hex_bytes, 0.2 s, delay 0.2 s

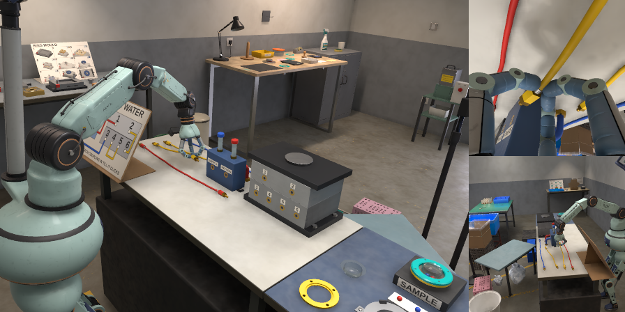R -135 710 1568, 19 96 -20, 73 0 68, 4, tips 0 -17 132, 0 3 132, -9 7 131. Base. Camera 1612, 3 40 91, 100 -7 0

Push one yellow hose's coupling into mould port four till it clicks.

6A770362089874D926E6A800800800800800800800800800800800800
